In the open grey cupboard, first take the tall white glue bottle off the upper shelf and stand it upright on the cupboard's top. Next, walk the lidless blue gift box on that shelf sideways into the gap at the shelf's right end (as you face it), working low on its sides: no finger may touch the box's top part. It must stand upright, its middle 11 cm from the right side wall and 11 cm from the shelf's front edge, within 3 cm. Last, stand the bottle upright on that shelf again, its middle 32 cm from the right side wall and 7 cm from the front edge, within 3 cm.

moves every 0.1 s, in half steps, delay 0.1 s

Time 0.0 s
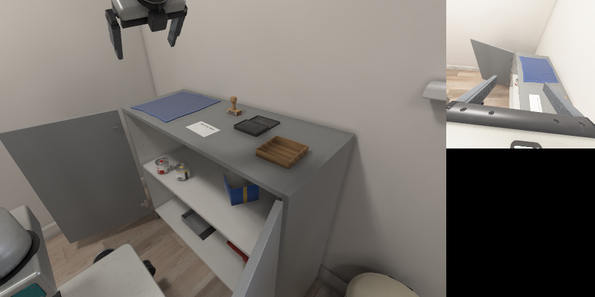C530 R448512406459557571583491555128e395469323

hold
R500504500
R500514500e500512500
R500520500e500522500
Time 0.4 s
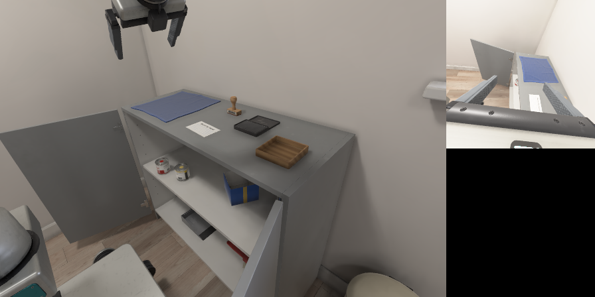C530 R448512406459557571583491555128e395469323

R500518500e500522500
R500508500
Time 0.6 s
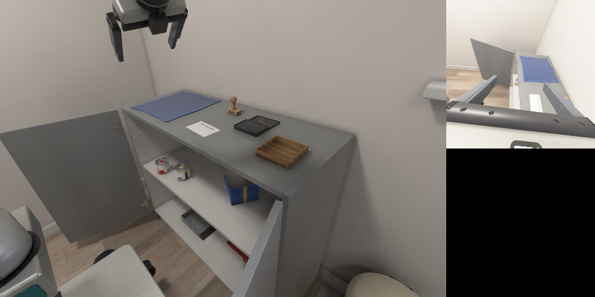C530 R448514406459557571583491555128e395471323

hold
hold
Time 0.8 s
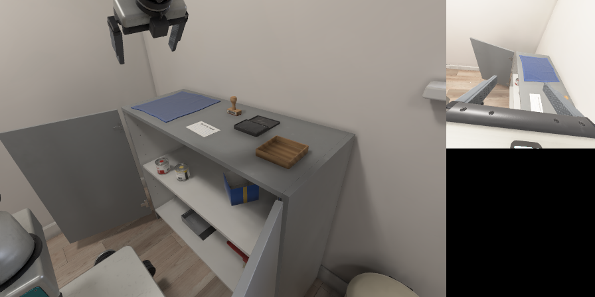C530 R448514406459557571583491555128e395473323

R502514501497508497460
R504530502493516495460
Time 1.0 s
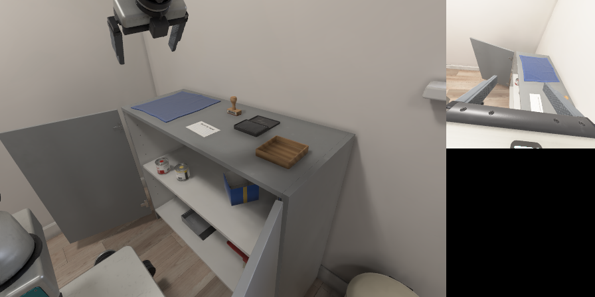C530 R448515406459557571583491555128e395473323

R506548502490526492460
R510562502488532488479
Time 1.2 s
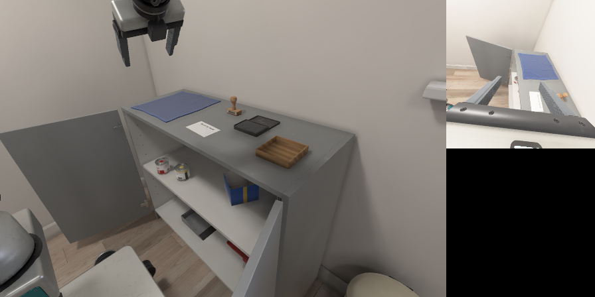C530 R448518406464559572586491550094e393472323

R513572501486538488500
R513578499484540487500
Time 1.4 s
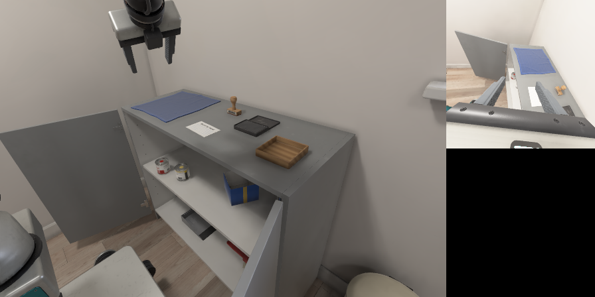C530 R449523407473563573590489542084e388471322

R514582497484542487500
R513584495484542487500
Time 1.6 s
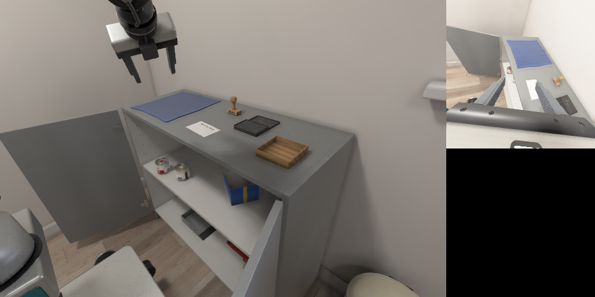C530 R450528407482566573593488534084e383470321

R514590493483544489500
R515592491483544489500
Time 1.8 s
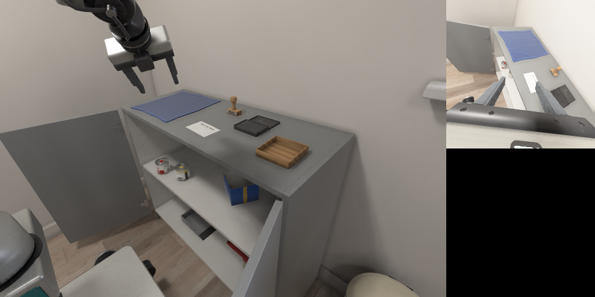C530 R452537406496571571597485520084e377470320

R515598489483544489500
R516600487485544489500
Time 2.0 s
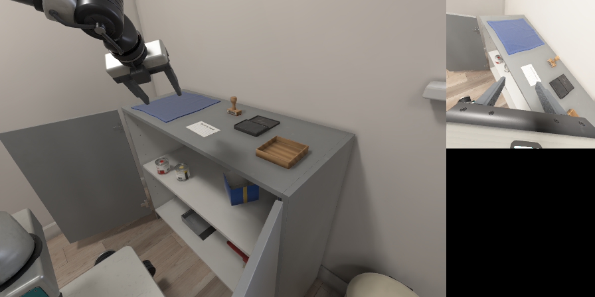C530 R453546405508574567598483507084e373470319

R520606484487544490500
R520610483487544490500
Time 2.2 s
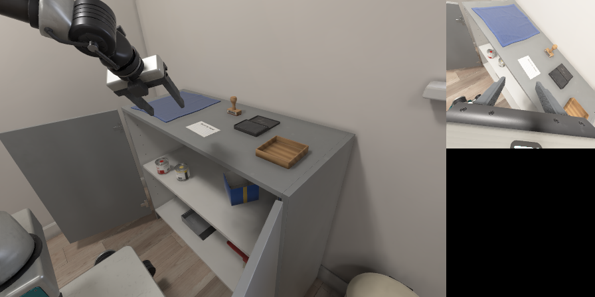C530 R454555404519576562598480495084e370470318

R522616479489544489500
R524616480493544491500
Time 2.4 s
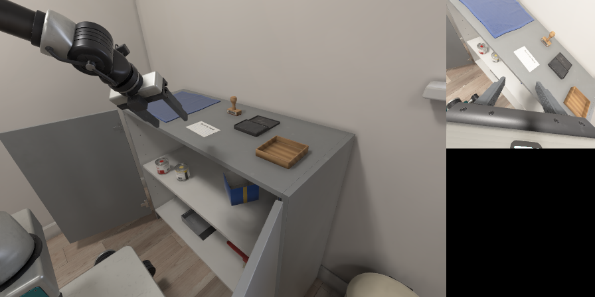C530 R456564403528578556596477483084e370470319

R520594483497534492500
R516568487499524493500
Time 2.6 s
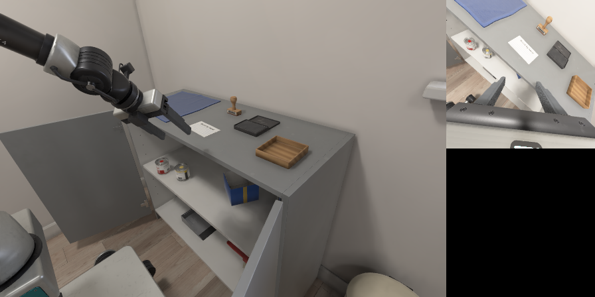C530 R458574401537578550592474472084e373470320

R512546492500516494500
R512542492500514496500
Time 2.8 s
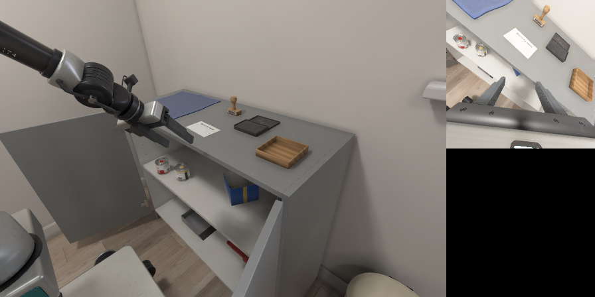C530 R460580400542577547590472466084e376470322

R511542494501512498500
R512540492502512496500e543504507
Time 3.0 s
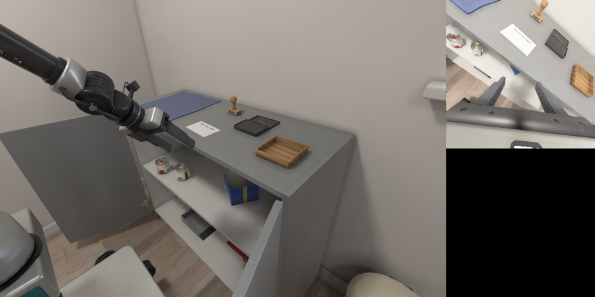C530 R460583400545577546588471463084e379470323

R516554492504514495500e570508503
R531582489508522492500e628522499
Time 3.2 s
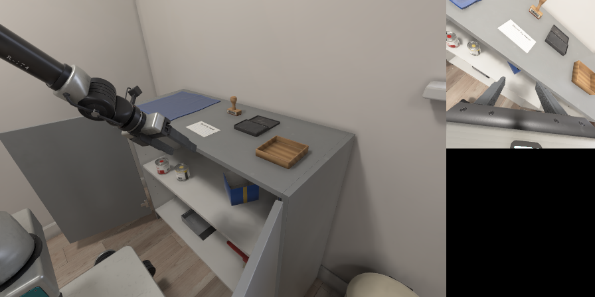C530 R461587399547576544586470459084e382470324

R544606493513526490500
R555616497515526489500
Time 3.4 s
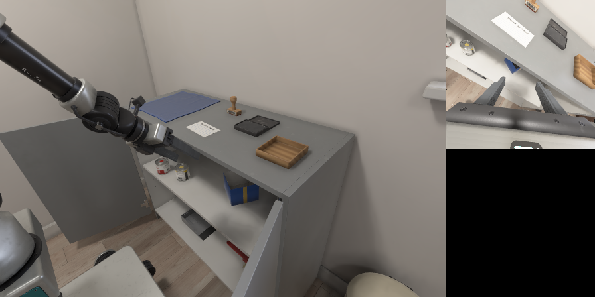C530 R463592398550575543584470455084e391472324

R565616499518522488500
R572614504522518490500
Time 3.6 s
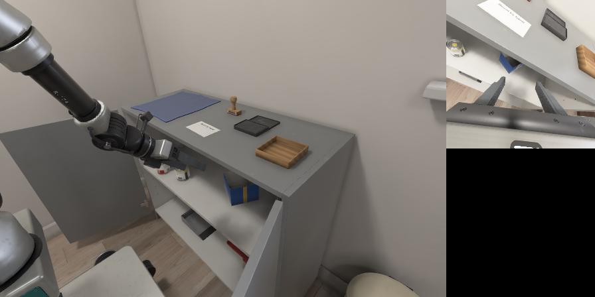C530 R469605398557570542578469445084e409477324

R579610509524516490500
R585604514526514489500
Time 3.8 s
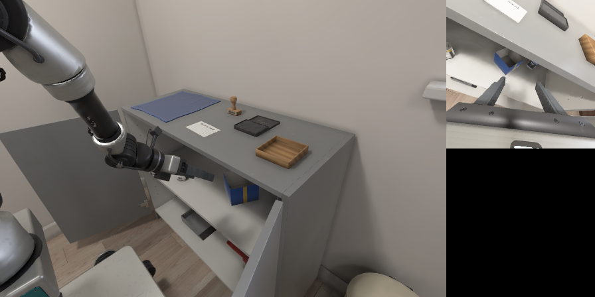C530 R475614398562566543574471439084e428488325

R591600516526512489500
R596594519526510489500
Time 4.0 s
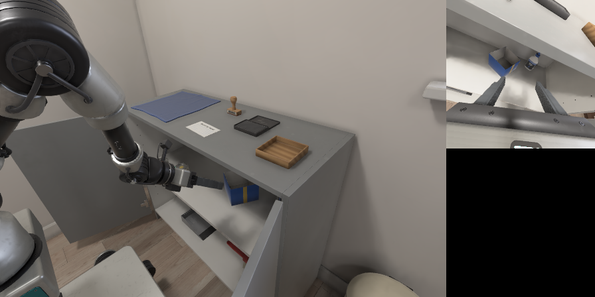C530 R483623400565561545570474434084e442501324

R602588521525508491500
R606584527526506494500
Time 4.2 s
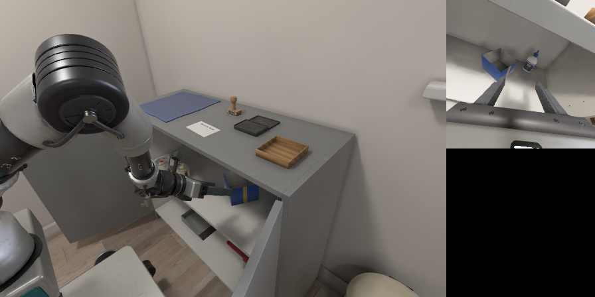C530 R491632402568555548568477430084e452514323

R611576531526504496500e551632465
R614568533522504499500
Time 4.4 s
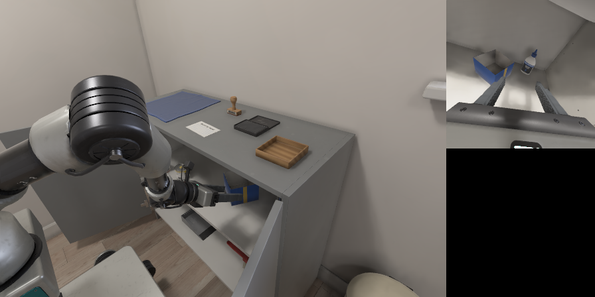C530 R500639404570550551566482427084e458527321

R619556537522502500500
R621548542518502503500
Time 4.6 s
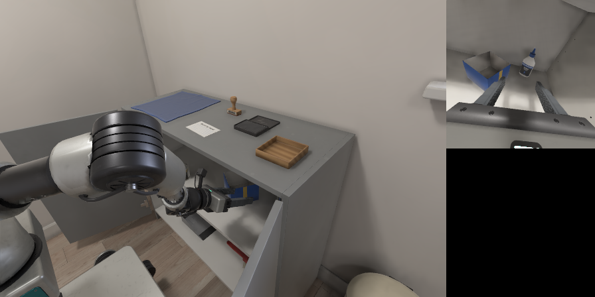C530 R510645407571546553565487425084e462538319

R620540544516502504500
R613532545513502505500
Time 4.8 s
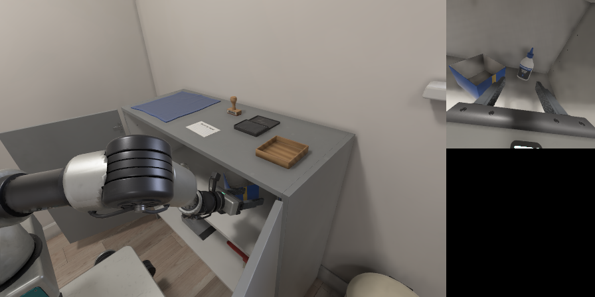C530 R520649411571544555564492424084e464546318

R598524541510502506500
R579518533508502506500
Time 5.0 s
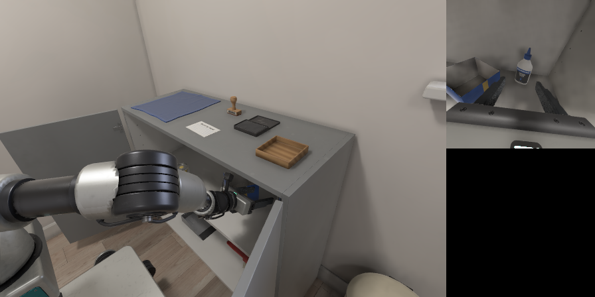C530 R530652415571543556564496423084e465553319

R555510525
R531504515
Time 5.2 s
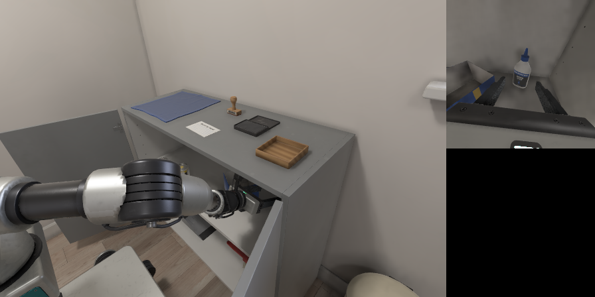C530 R536654418570543557563499422084e465558320

R513500505
R504500502500500500500
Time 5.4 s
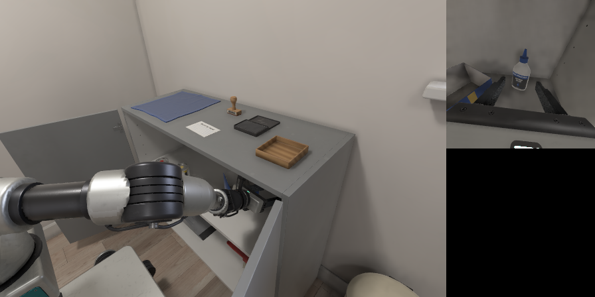C530 R538654419570543557563500422084e465560322

hold
hold
R518508514
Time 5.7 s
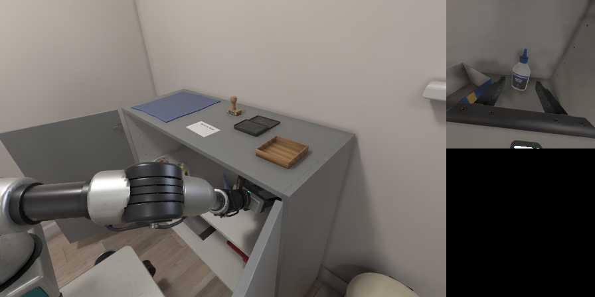C530 R539654419570543557563500422084e465560322

R536518528499500502500
R557530546498500504500e492540560
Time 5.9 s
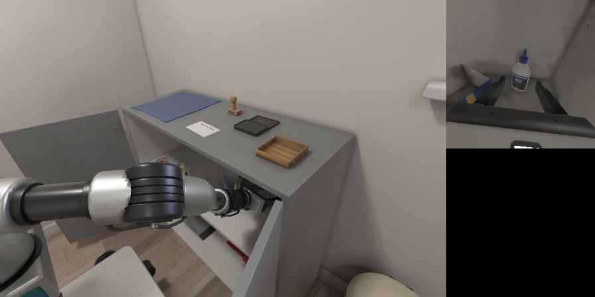C530 R540655420570543557563500422084e465561322

R568536555
R568536555497502503500
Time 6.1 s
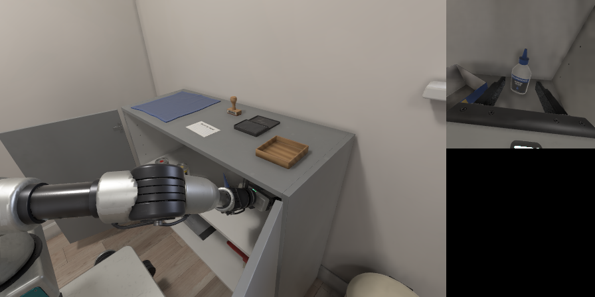C530 R544657423570544557563500422084e464565327

R561534547497502503500
R547524537
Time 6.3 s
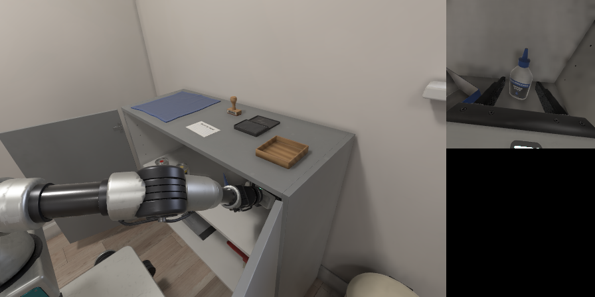C530 R551661429569545556563500422084e463570333

R535518525
R520510515499500502500
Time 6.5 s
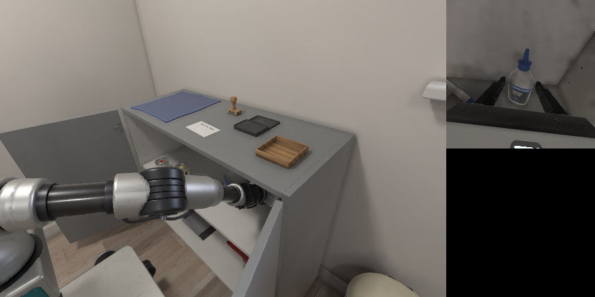C530 R556663432569546556563500422084e461575339

hold
hold
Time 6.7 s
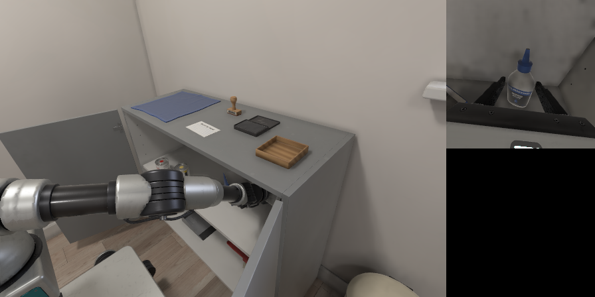C530 R557664433569546556563500422084e460578342

hold
hold
R500500500500500500495
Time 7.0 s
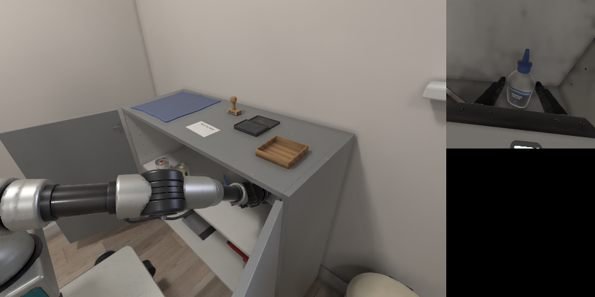C530 R557664434569546556563500422084e459579342

hold
R500500500500500500495
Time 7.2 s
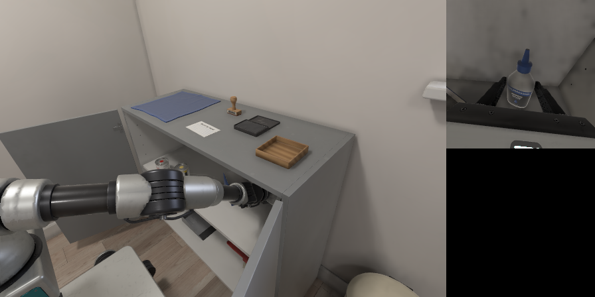C530 R557664434569546556563500422079e459579342

hold
R500500500500500500495
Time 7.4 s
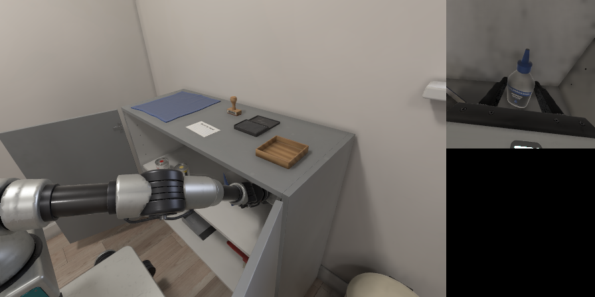C530 R557664434569546556563500422074e459579342

hold
R500500500500500500495
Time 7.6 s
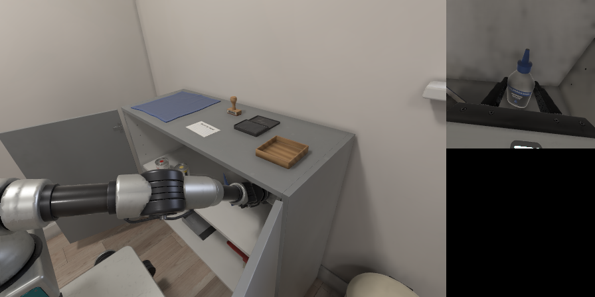C530 R557664434569546556563500422069e459579342

hold
R500500500500500500495
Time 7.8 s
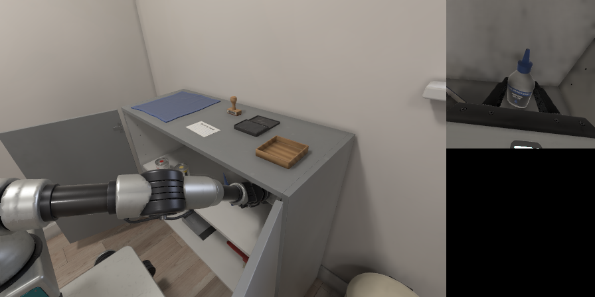C530 R557664434569546556563500422064e459579342

hold
R500498500500500500495
R499490497
R494478493500502500500
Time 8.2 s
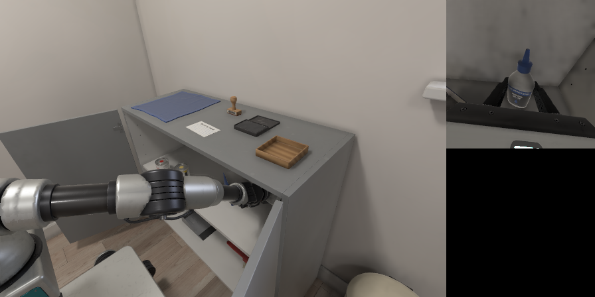C530 R557664434569546556563500422063e459579342

R484468480
R474466469500504500500
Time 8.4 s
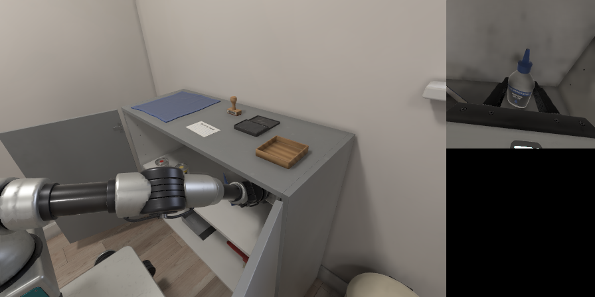C530 R557662433569546555562500422063e460577342

R469472461500506500500
R471478466500506500500
